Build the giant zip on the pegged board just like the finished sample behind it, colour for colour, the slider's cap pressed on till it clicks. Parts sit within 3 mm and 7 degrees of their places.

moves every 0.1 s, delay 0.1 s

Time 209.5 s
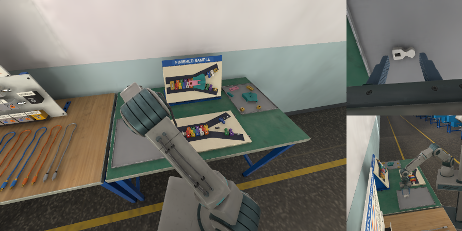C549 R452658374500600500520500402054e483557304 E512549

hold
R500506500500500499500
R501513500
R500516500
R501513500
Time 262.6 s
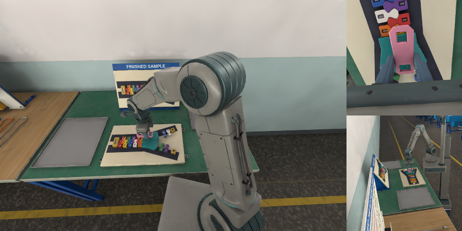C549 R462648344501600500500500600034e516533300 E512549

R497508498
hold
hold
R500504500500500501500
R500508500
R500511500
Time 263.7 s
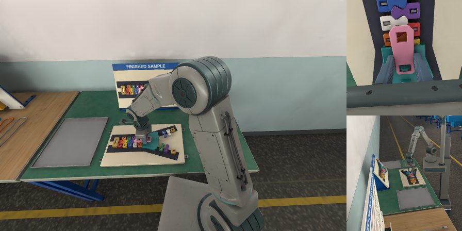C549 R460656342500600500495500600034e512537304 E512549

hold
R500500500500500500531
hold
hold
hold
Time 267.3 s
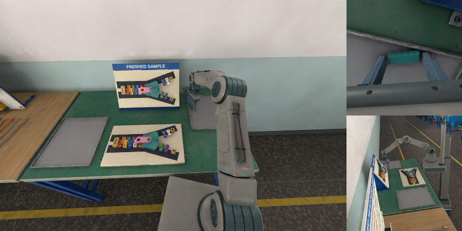C549 R533666420500600500464500593065e548570341 E512549

hold
hold
R500499500500500500460
R500500500500500500460
R500500500500500500460
R500500500500500500490
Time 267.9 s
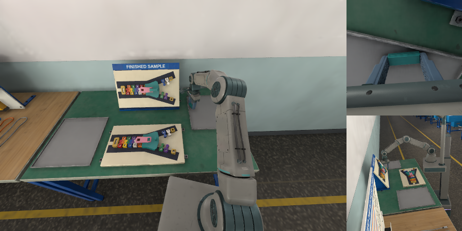C549 R533666420500600500464500593055e548570341 E512549

R500495500500500500490
R500487500500500500490
R496475494500503500500
R488464485500510500500
R477462472500519500500
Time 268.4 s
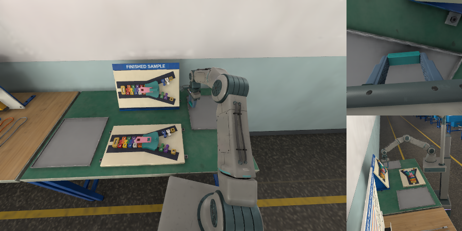C549 R532659419500600500467500595055e548567340 E512549

R467471460499527500500
R462482453499532500500
R460488450499534499500
R459491449499535500500
R458493449499535500500
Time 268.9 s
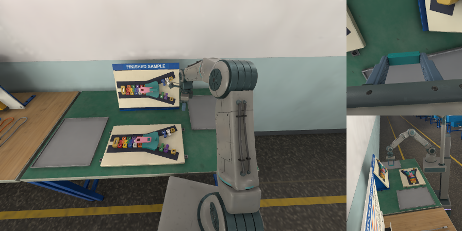C549 R515647397500600500519500598055e538547325 E512549

R459494449499535500500
R459496449500535500500
R459497449500536500500e473483467
R459498449499536500500
R458499449499536500500
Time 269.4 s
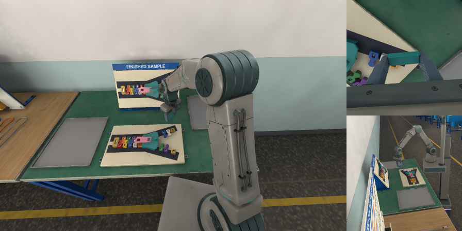C549 R493645371500600501573499568055e525535307 E512549

R459501450499535500500
R460503450499535500500
R461505452500534500500
R469509462500527500500
R482512478500516500500
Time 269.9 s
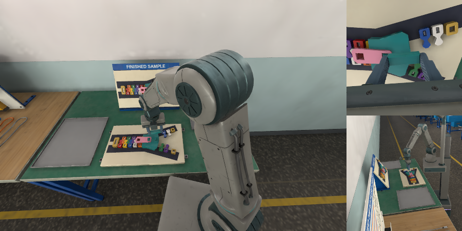C549 R473647346500600500599500514055e515531293 E512549

R493512492
R498507498
hold
R501500500
hold
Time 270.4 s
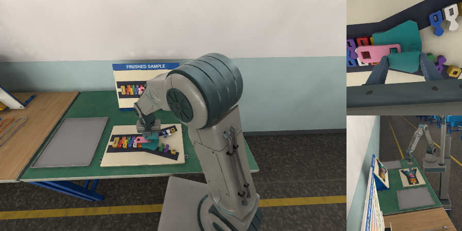C549 R470650342500600500600500505055e511532292 E512549

R501500500500501500500
R500500500
R500503500500500500500
R500506501
R500507500
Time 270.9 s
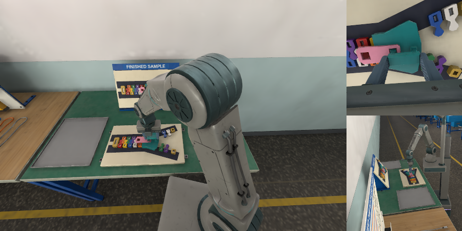C549 R470651342500600500600500504055e511532292 E512549

R500506500
R500506500
R500506500
hold
hold
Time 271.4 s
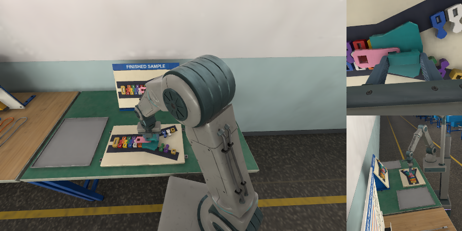C549 R470654342500600500600500504055e509533293 E512549

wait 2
R500503500
R500505500
R500507500
R500509500
R500509500
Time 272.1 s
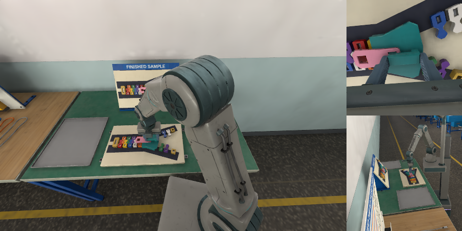C549 R470655342500600501600500504055e509533294 E512549

hold
R500505500
R500502500
R500499500
R500497500
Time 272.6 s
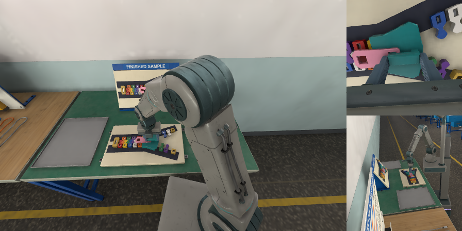C549 R470655342500600501600500504055e509533294 E512549

R500496500
hold
hold
hold
R500502500
R500503500
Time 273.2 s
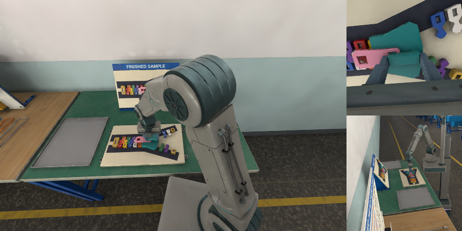C549 R470654342500600500600500504055e509533293 E512549

R500503500
hold
hold
R500500500500500500510
hold
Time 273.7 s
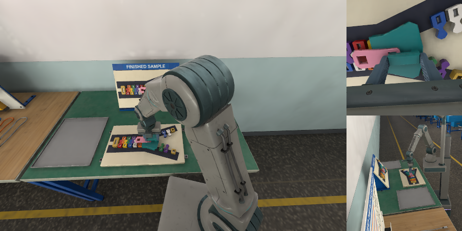C549 R470655342500600501600500504055e509533294 E512549

hold
hold
R501496500
R501488500
R507478502
R517468507
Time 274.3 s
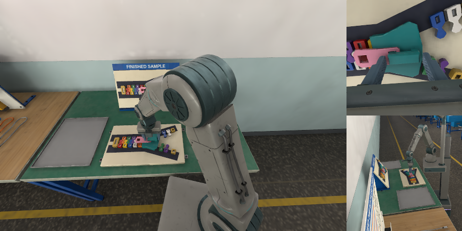C549 R470653342500600501600500504065e510532293 E512549

R531465513
R542469518
R548476519
R548480520
R541484517
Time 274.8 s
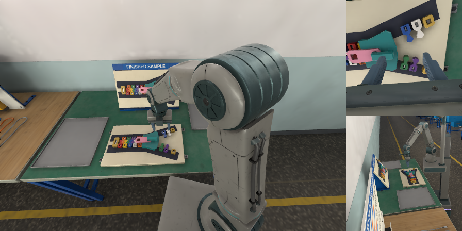C549 R486638349500600501600500504065e522526287 E512549

R530489513
R517494507
R507498503
hold
hold
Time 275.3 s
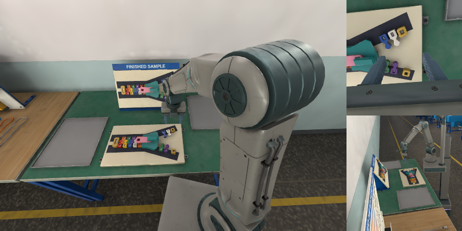C549 R499632355500600500600500504065e528525286 E512549

hold
hold
hold
hold
hold
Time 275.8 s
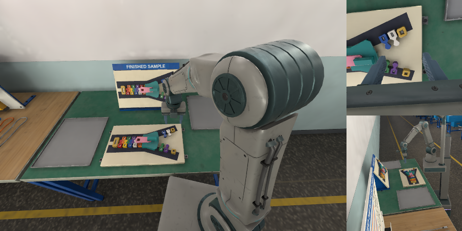C549 R499632355500600501600500504065e527525286 E512549

hold
hold
hold
hold
hold
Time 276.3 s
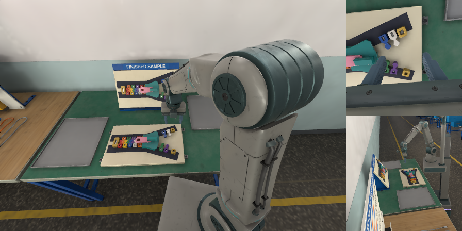C549 R499632355500600501600499504065e527525286 E512549

done
